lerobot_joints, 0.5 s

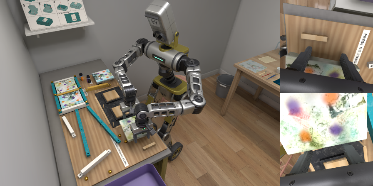R joints 81 -12 -80 55 -104 96 -4, 468 109 107, -1 -1 -100, 94 -34 -1, 66. L joints 79 43 -76 78 -100 94 103, 529 274 107, 1 1 -100, 94 -34 0, 66. Torso joints 404. Base. Camera 957 726 944, -52 -57 -63, -73 68 -1
{"right_j1.pos": 81.0, "right_j2.pos": -11.6, "right_j3.pos": -79.5, "right_j4.pos": 55.5, "right_j5.pos": -103.8, "right_j6.pos": 95.8, "right_j7.pos": -4.4, "right_grip.pos": 60, "left_j1.pos": 78.9, "left_j2.pos": 43.3, "left_j3.pos": -76.2, "left_j4.pos": 77.9, "left_j5.pos": -100.0, "left_j6.pos": 94.3, "left_j7.pos": 103.2, "left_grip.pos": 60, "t1.pos": 403.8, "forward.pos": 0.0, "left.pos": 0.0, "turn_left.pos": 0.0}

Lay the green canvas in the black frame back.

{"right_j1.pos": 81.1, "right_j2.pos": -12.0, "right_j3.pos": -79.4, "right_j4.pos": 55.0, "right_j5.pos": -104.0, "right_j6.pos": 95.1, "right_j7.pos": -4.2, "right_grip.pos": 60, "left_j1.pos": 78.9, "left_j2.pos": 43.1, "left_j3.pos": -76.1, "left_j4.pos": 78.3, "left_j5.pos": -99.4, "left_j6.pos": 94.3, "left_j7.pos": 103.3, "left_grip.pos": 60, "t1.pos": 403.8, "forward.pos": 0.0, "left.pos": 0.0, "turn_left.pos": -2.9}
